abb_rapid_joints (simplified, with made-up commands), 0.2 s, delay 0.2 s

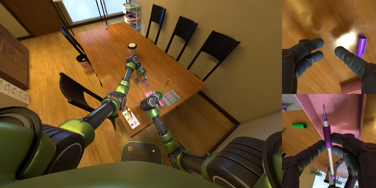R joints -36 -2 118 -60 -86 -85, 529 -67 73, 61 3 -79, -42 86 -29, 5, tips 0 -12 145, 12 10 146, -12 10 146. L joints -9 43 59 37 -94 105, 698 62 45, -1 4 -100, 2 -100 -4, 17, tips 0 18 145, 12 -17 147, -12 -16 147. Torso joints 519. Base. Camera 104 6 741, 54 5 -84, 9 -100 0
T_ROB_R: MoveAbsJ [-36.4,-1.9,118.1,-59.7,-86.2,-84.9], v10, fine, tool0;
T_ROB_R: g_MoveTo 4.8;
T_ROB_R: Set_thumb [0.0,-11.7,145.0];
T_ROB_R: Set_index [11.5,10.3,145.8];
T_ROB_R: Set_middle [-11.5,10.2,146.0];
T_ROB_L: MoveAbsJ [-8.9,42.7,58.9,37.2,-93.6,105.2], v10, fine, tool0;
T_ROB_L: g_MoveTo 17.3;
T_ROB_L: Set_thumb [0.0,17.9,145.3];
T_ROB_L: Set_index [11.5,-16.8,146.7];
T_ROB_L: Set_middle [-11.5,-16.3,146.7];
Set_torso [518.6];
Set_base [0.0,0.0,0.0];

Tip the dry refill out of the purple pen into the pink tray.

T_ROB_R: MoveAbsJ [-36.5,-5.0,119.4,-60.4,-82.6,-78.5], v80, fine, tool0;
T_ROB_R: g_MoveTo 0.0;
T_ROB_R: Set_thumb [0.0,3.2,138.4];
T_ROB_R: Set_index [11.5,-0.8,141.8];
T_ROB_R: Set_middle [-11.5,-3.3,140.1];
T_ROB_L: MoveAbsJ [-8.9,42.7,58.8,37.2,-93.6,105.1], v10, fine, tool0;
T_ROB_L: g_MoveTo 17.6;
T_ROB_L: Set_thumb [0.0,17.6,145.2];
T_ROB_L: Set_index [11.5,-16.7,146.7];
T_ROB_L: Set_middle [-11.5,-16.2,146.6];
